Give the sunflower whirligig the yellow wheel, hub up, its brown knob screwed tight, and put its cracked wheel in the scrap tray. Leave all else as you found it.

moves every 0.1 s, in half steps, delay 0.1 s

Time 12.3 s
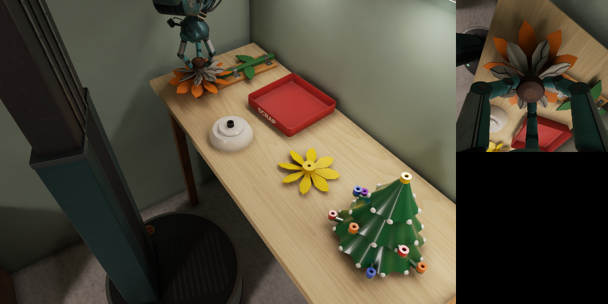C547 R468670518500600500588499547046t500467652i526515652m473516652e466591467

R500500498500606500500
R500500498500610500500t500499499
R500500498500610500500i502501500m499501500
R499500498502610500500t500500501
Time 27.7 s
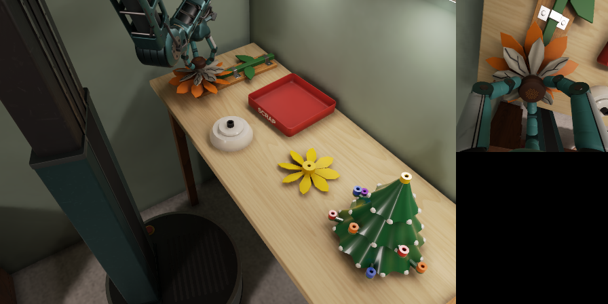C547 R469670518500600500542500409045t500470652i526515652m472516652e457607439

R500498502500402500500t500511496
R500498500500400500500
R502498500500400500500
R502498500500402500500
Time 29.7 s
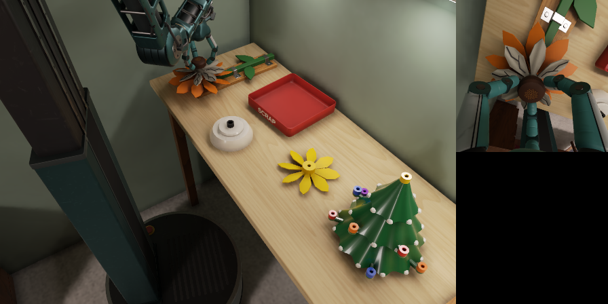C547 R469670518500600500524500403049t500468652i526515652m469518652e456608437

Rt500501500i499500500m501499500
R498500500500490500500t500503499i494497498m507496498
R500500500498442500500t500508497i488493495m513493496
R500500500498410500500t500512496i483490493m517490494
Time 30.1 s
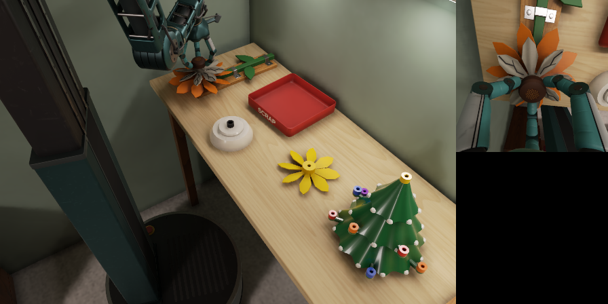C547 R469670518500600499526499404044t500470652i525514652m472516652e456608438

R500498502500394500500i485491494m514492495
R500498502500390502500
R500496502500390502500
R500496502502390500500i486492494
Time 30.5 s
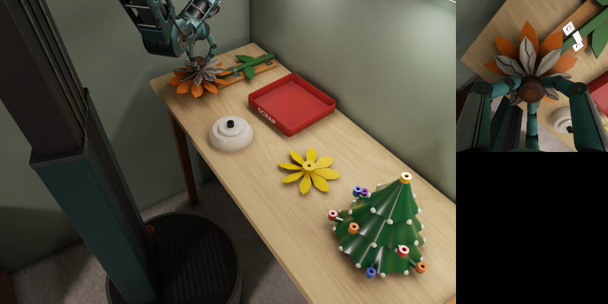C547 R468670518501600499583499444042t500470652i524514652m473516651e461605445

R502498500502390500500m513492495
R502498500500390500500
R502496500498390500500
R502496500498404500500
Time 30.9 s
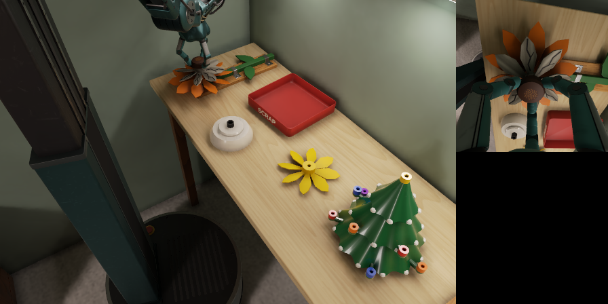C547 R468670518500600500594499533042t500470652i524514652m473515651e466594463

R502496500500446500500
R502496499500482500500i488492494m512492495
Ri488492494m512492495
Ri488491494m511492495
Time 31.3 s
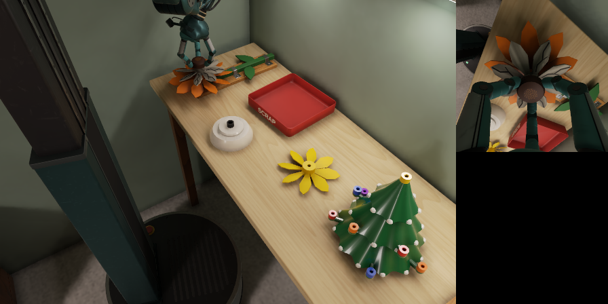C547 R468670518500600500583500555042t500470652i524514651m473515651e466591468

Rt500508497i492494496m507495497
R502496500500504500500t500502499i498499499m502499499
R502496500500510500500t500499500i501500500m499500500
R502498499500528500500t500499500i501501500m499501500
R502498499500552500500t500499500i502501500m498501500
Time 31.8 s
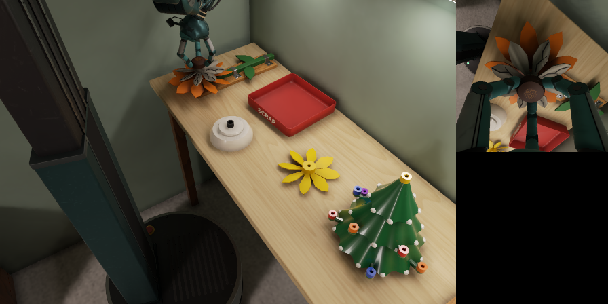C547 R468669519500600500586500550046t500467652i525514652m472516651e466591466

R502500499500580498500t500499500i502501500m498501500
R500500500500602498500t500499500
R498500500502610500500m500500499
R500502498502610500500i501501500m501500500
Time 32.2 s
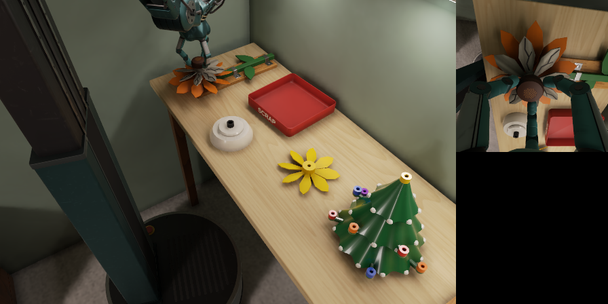C547 R469669519501600500599499488050t500466652i527516652m470517652e464600453

R500502498500610500500
R499500498500610500500t500504500i498499501m498501501
R498500500502610500500t500505500
R498500500502596500500t500505500
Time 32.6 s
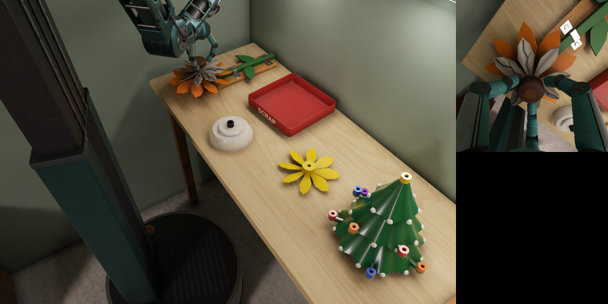C547 R469669518500600499558499419049t500467652i527516652m470518652e458607440

R498500500502552500500t500503499i496498498m506497499
R498500500500500500500t500508497i489494496m513493497
R500502498498450500500t500512495i483490492m518489494
R500500500500416500500t500512496
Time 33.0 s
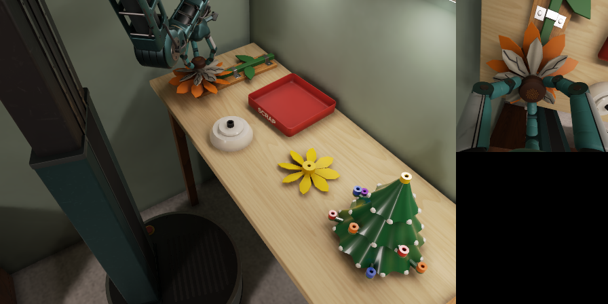C547 R468669518500600500537500407044t500471652i525515652m472516652e458607439

R502498500500402500500t500512496
R502498500500400500500m514492495
R502498500500400500500
R504498501500400500500
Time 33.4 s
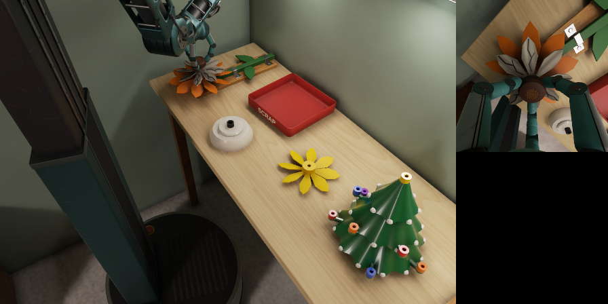C547 R468670518500600500589500454042t500471652i525514652m473516652e463602450

R504498501500400500500
R504498501500400500500t500508498i490494496m509495497
R506498501500400500500t500502499i498498499m502499499
R503498503498414500500t500499500i501500500m499500500
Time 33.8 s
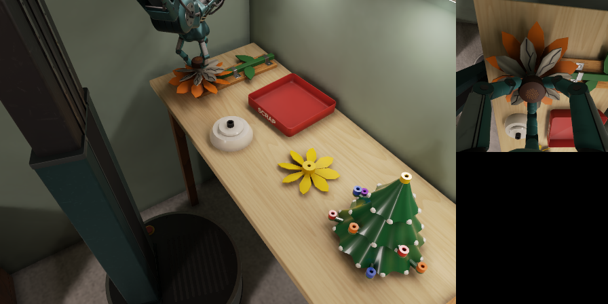C547 R468670518500600501597500526043t500470652i525514652m473516652e466594463

R503498503498452500500t500499500i501501500m499501500
R503498503500500500500t500499500i502501500m498501500
R502498500500554500500t500499499i502501500m498501500
R500498500500592500500i503502500m498501500
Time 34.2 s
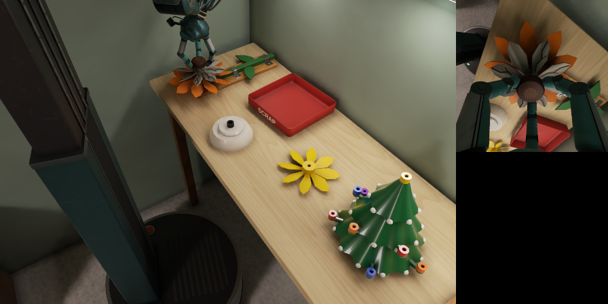C547 R468669519500600500589500545048t500466653i527515652m471517652e466593464

R500500498500608500500i502501500
R500500498500610500500m501500500
R500500498500610500500
R499500498500610500500t500499500i502501500
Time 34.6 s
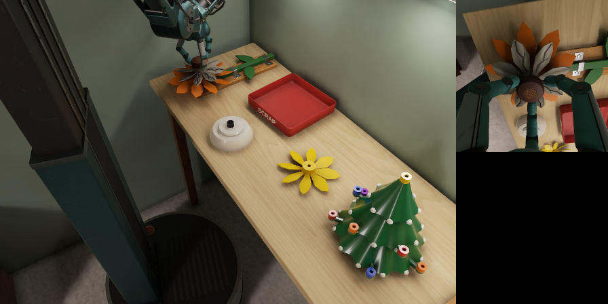C547 R469669519500600500594499467051t500466652i529517652m470518652e463602450

R499502498502608500500
R498500500502608499500t500502501i497498500m499501501
R498500500500606500500t500503501
R498500501502594500500
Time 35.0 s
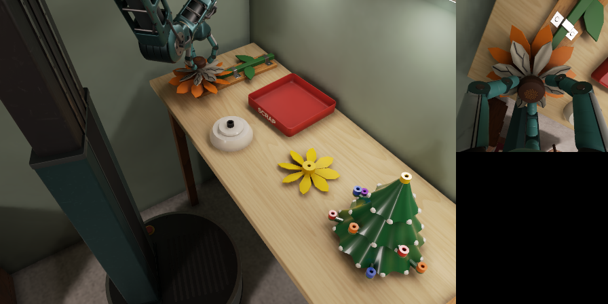C547 R469669518500600500540499408051t500467652i529516652m469518652e457607438

R500500502502556500500t500501500i499500500m502499500
R498500500500510500500t500504499i495497498m508496498
R500500498498458500500t500509497i489493496m513492496
R500500498498420500500t500513495i483490493m518490493
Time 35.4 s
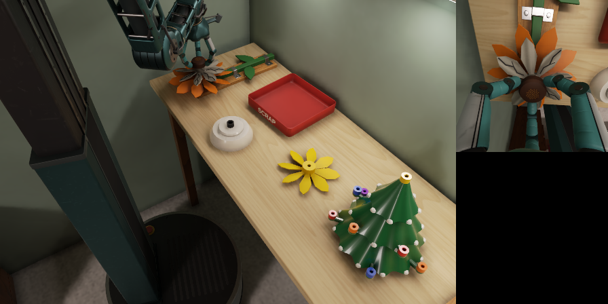C547 R468669518500600500513500401045t500470652i526515652m472516652e456608437

R500500502500400500500m515491494
R500498500502392500500i486492494
R500498500501390502500
R502498500500388502500
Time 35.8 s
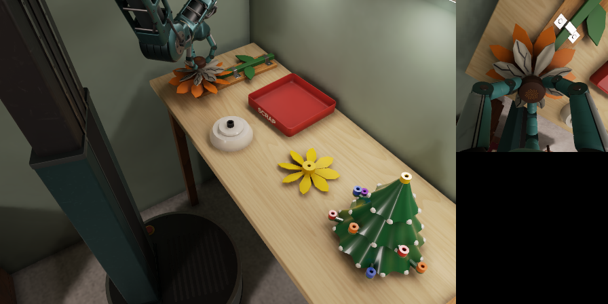C547 R468670518501600500577500437042t500471651i524514651m473515652e461604446

R502498500500388500500
R502498500500390500500
R504498501498390500500
R504498501498394500500
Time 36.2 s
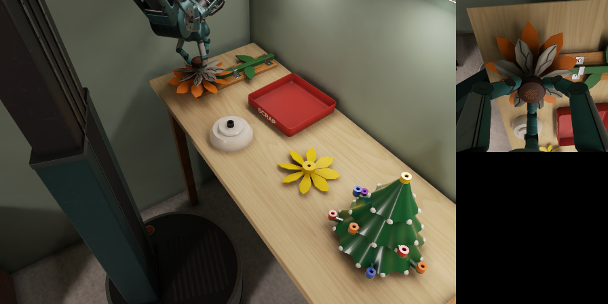C547 R468670518500600501599500515042t500471651i524514651m473515652e466595462

R504496501498428500500
R504496501500470498500
R504496501500494498500
hold
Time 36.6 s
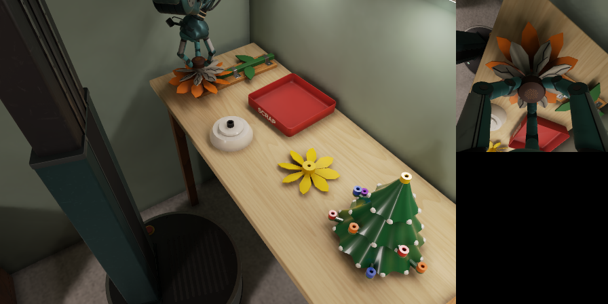C547 R468670518499600500583500555042t500471651i524514651m473515652e466591467

hold
R504498501500502498500t500510497i489492496m512492496
R504498501500508498500t500504499i495497499m505497499
R504498501500526498500t500499500i501500500m499500500
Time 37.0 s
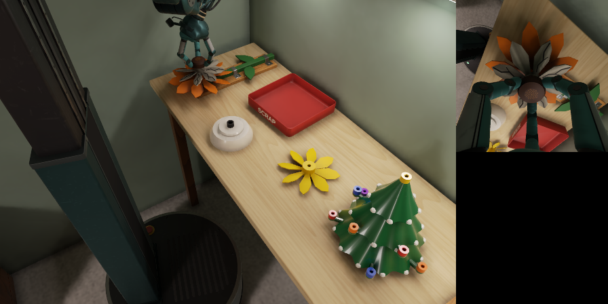C547 R468670518499600500584501554042t500471652i524514652m473515652e466591467

R504498501500546498500
R504498501500576498500t500499500i501501500m499501500
R504500501500598500500t500499500i502501500m498501500
R502500500500608500500t500499500i502501500
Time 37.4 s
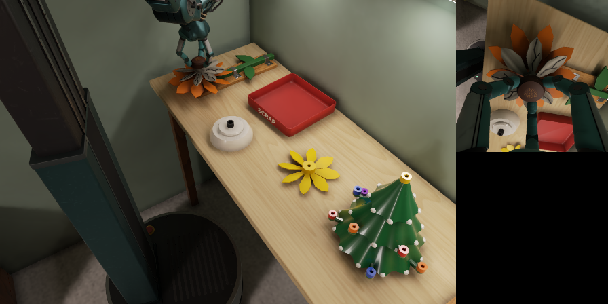C547 R468669518500600500597499523046t500467652i526515652m472516652e465595461

R500500498500610500500t500499499m498501499
R499500498500610500500
R499502498500610500500t500502500i499499500m502499500
R499502498500610500500t500503501i497498501m503498501
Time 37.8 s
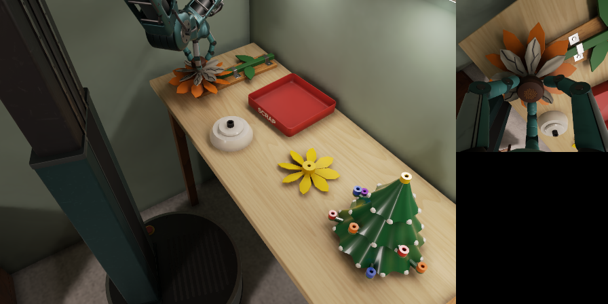C547 R469669518500600499583499444050t500466652i528516652m470518652e462604447

R498500500502602500500
R498498501502562499500t500499500i500500501m501500500
R498500500502514499500t500504499i495497498m506497498
R500500500500460500500t500509497i488493494m512493495
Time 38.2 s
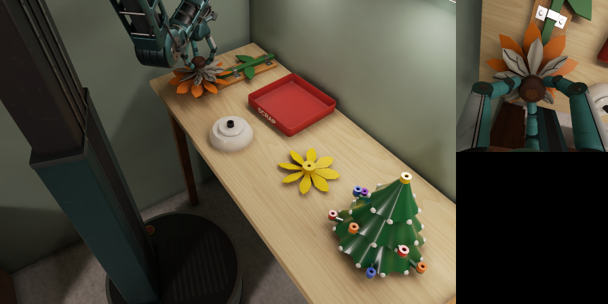C547 R468669518500600500529500404047t500468652i526515653m471517653e456608438

R502500500498420500500t500512495i484491492m516491493
R501500502500404500500t500511496m514492494
R500498500500400500500i486492494
R500496500500400500500
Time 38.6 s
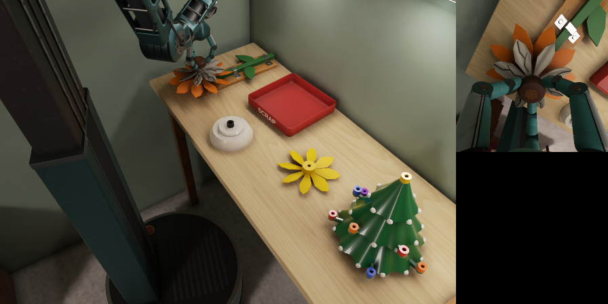C547 R468670518501600500576500435042t500471651i524514651m473515651e461604446

R502498500500402502500
R502498500498402501500
R502498500498400500500t500508497i490494496m510494496
R502498500498400500500t500503499i497498499m504498499
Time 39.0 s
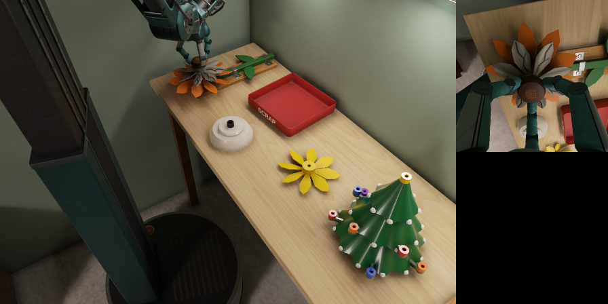C547 R468670518500600501600500495042t500471651i524514651m473515651e465599456

R504496501498408500500t500499500i501500500m499500500
R504496501498446500500t500499500i501501500m499501500
R502498500500492500500t500499500i502501500m498501500
R502500499500544498500t500499500i502501500m498501500
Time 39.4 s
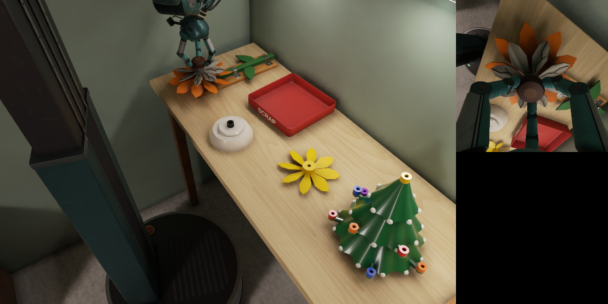C547 R468669519500600500585500553046t500467652i525514652m472516652e466591467

R502500499500588498500i502501500
R502500499500608500500t500500499
R500500498500610500500m501500500
R500500498500610500500
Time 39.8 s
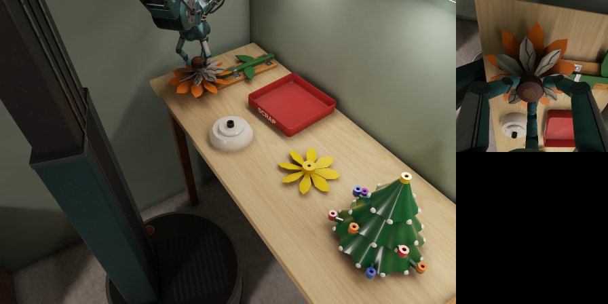C547 R469669519500600500600500502049t500466652i527516652m470517652e465598458

R499500498500610500500
R499500498500610500500
R498500500502608500500t500500501i499500501m499501501
R498500500502604500500t500502502i498499501
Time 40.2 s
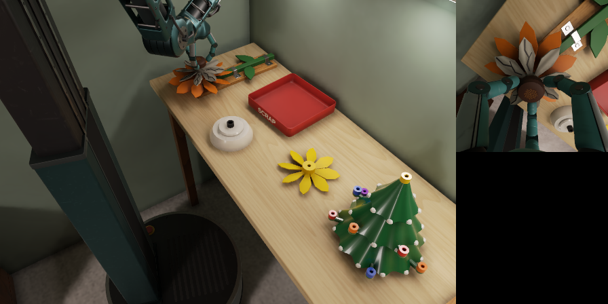C547 R469669518500600499568499427049t500467651i527516652m470517652e460605443

R498500500500598500500t500502501
R498500501502566500500t500504500
R498500501502522500500t500504499i494497498m506496498
R500500500500468500500t500508497i488493495m513493496
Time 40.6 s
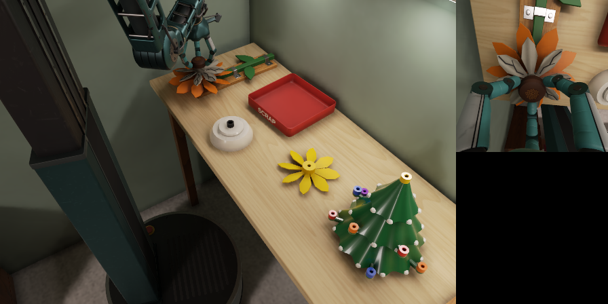C547 R468669518500600500507500400048t500469652i527515653m469518653e455608436

R500502500498424500500t500512496i482490492m518489493
R500500500500402500500t500511496
R500498502500394500500
R500498502500390500500
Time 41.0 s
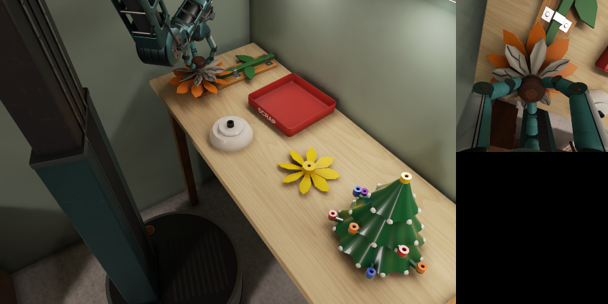C547 R468669518500600500559500419042t500471652i524514652m473516652e459606443

R500498502500388500500m515491495
R501498502500390500500
R502498500500390500500
R502498500500388500500
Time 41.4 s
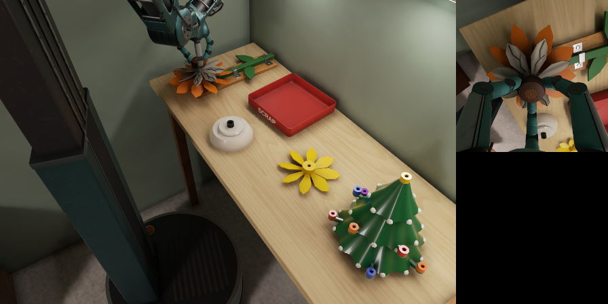C547 R468669518501600500598499479042t500471652i524514652m473516652e464601453

R502498500498390500500t500512496i486491494m514491494
R502498500498418500500
R502498500498462500500
Ri486491494m514491494
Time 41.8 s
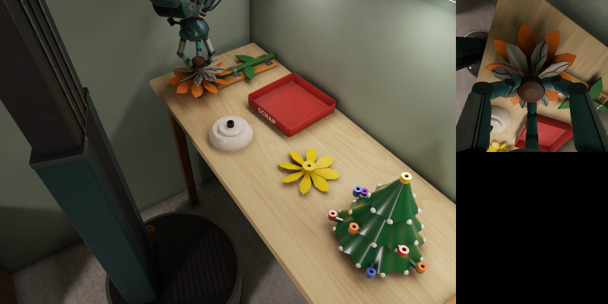C547 R468669518500600500585500552042t500470652i524514652m473515652e466591467

Ri487490494m513491494
Ri487491495m513491495
R502498500500502500500t500506498i494495498m506496498
R502498500500504500500t500499500i499500500m500500501
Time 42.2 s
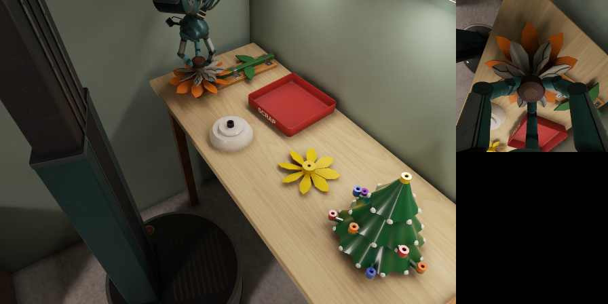C547 R468669518500600500584500555042t500470652i524514652m473516652e466590468

R502498500500518500500i501500500m499500500
R502498499500536500500t500499500i502501500m499501500
R502500499500562500500t500499499m498501499
R502500500502590499500t500498499i503502499m497502499
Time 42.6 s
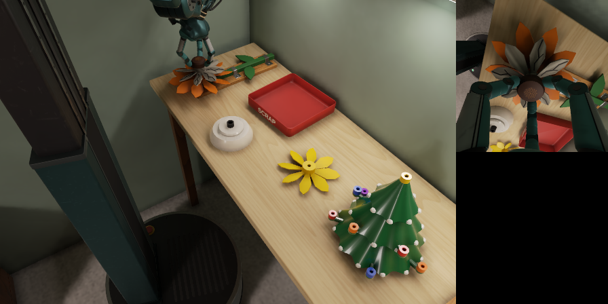C547 R468669518500600500593500537047t500467652i526515652m471517653e466592466

R500500500502606499500m498501500
R499500498500610500500t500499500i502501500
R499500498500610502500i503502500
R499500498502610500500t500499501i501501501
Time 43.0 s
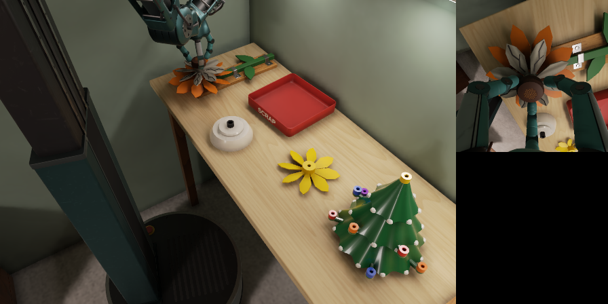C547 R469669519501600500592499461052t500465652i528516652m469518652e463601452

R499500498500610500500t500503500i497498500m504498500
R499500498500610500500t500504500
R498498501502580500500t500504500i496498500m504498500
Rt500504500m499500500
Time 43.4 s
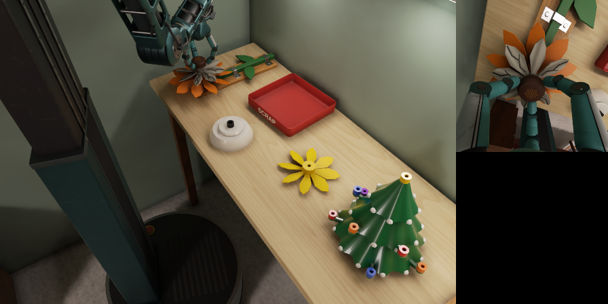C547 R469669518500600499535499406047t500468652i526515652m471517653e458607439

R500500500500480500500t500503499i495497498m506497498
R500502500498434500500t500509497i486492494m515491494
R500502500500408500500t500515494i479488490m522487490
R502500500500400500500t500515494i479488490
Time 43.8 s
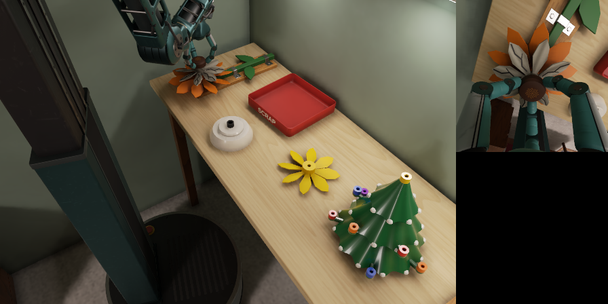C547 R468669518500600500564500424043t500471651i525515652m473516652e459606442

R502498500500400500500
R502498500500400500500
R504498501500400500500
R504498501500402500500t500513495i481489491m519489492
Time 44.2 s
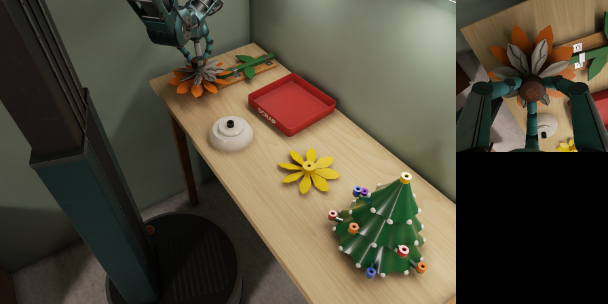C547 R468669518501600500599499488042t500471651i525514652m473516651e464600454

R503498503500402500500t500507498i491494497m510494497
R503498503498402500500t500500499i500500501m500500501
R503498503498428500500t500499500i501500500m499500500
Rt500499500i501501500m499501500
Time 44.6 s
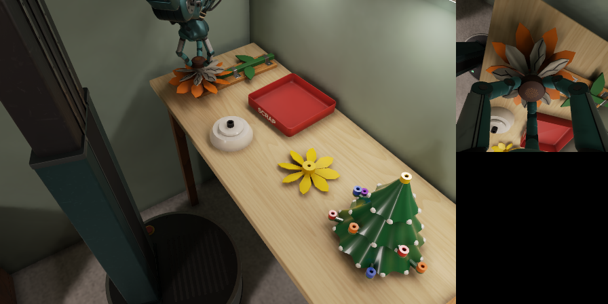C547 R468669518500600501586499551046t500468652i526515652m471517652e465592466

R502498500498522500500t500499500i502501499m499501499
R502500499500574500500
R502500499500602500500i502501500m499501500
R501500496500610500500t500501499
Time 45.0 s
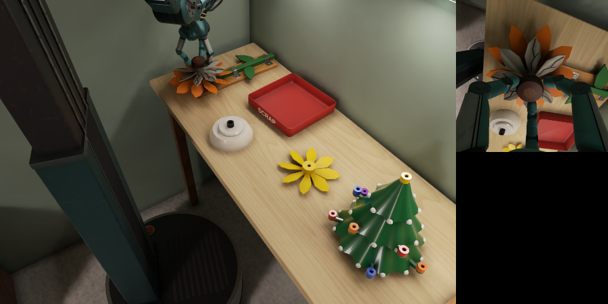C547 R469669519501600500599499510050t500466652i527516652m470517652e465597459

R500500498502610500500t500501499m501500500
R500500500502610500500
R498500500500610500500
R499500498500610500500t500498501m499500501
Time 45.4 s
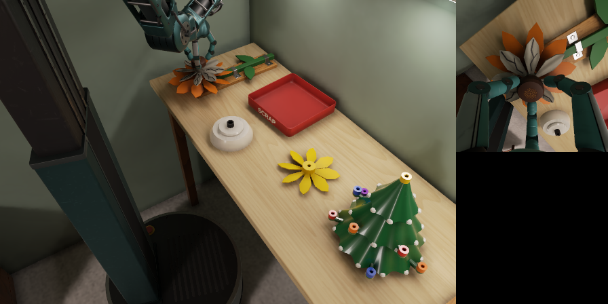C547 R469669518500600499574499433050t500467651i528516652m470517652e460605445

R499500498502606500500t500502502i497498501
R498500500502602500500t500502501
R498500501502580500500t500504500
R498500501500540500500i499500500m501499500
